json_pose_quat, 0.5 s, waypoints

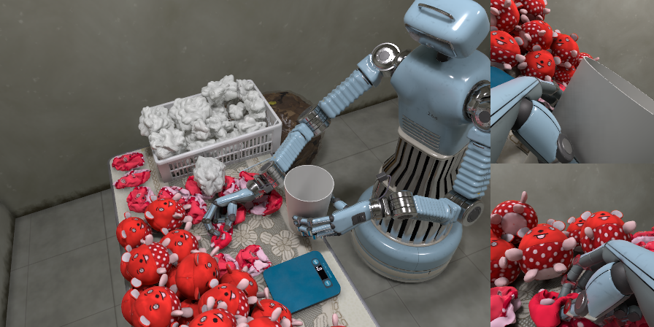R 872 -135 723, 50 57 -65, 81 -58 11, 4, tips 16 75 126, 25 94 127, 7 96 127, -9 63 64, -21 62 56. L 621 17 797, 6 -95 -31, -100 -7 1, 108, tips 16 -20 125, 25 -159 125, 7 -160 125, -11 -160 120, -28 -157 101. Camera 1120 524 1711, -34 -61 -71, -82 56 -9
{"right": {"position": [0.872, -0.135, 0.723], "rotation": [0.144, -0.799, -0.434, -0.390], "gripper": 0.004, "thumb": [0.016, 0.075, 0.126], "index": [0.025, 0.094, 0.127], "middle": [0.007, 0.096, 0.127], "ring": [-0.009, 0.063, 0.064], "little": [-0.021, 0.062, 0.056]}, "left": {"position": [0.621, 0.017, 0.797], "rotation": [0.403, 0.593, -0.552, 0.425], "gripper": 0.108, "thumb": [0.016, -0.020, 0.125], "index": [0.025, -0.159, 0.125], "middle": [0.007, -0.160, 0.125], "ring": [-0.011, -0.160, 0.120], "little": [-0.028, -0.157, 0.101]}}

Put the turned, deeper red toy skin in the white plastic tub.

{"right": {"position": [0.861, -0.129, 0.798], "rotation": [0.149, -0.798, -0.451, -0.372], "gripper": 0.000, "thumb": [0.017, 0.081, 0.124], "index": [0.024, 0.089, 0.126], "middle": [0.006, 0.091, 0.126], "ring": [-0.010, 0.064, 0.059], "little": [-0.021, 0.062, 0.051]}, "left": {"thumb": [0.016, -0.024, 0.126], "index": [0.024, -0.155, 0.127], "middle": [0.007, -0.159, 0.125], "ring": [-0.011, -0.155, 0.123], "little": [-0.028, -0.156, 0.103]}}
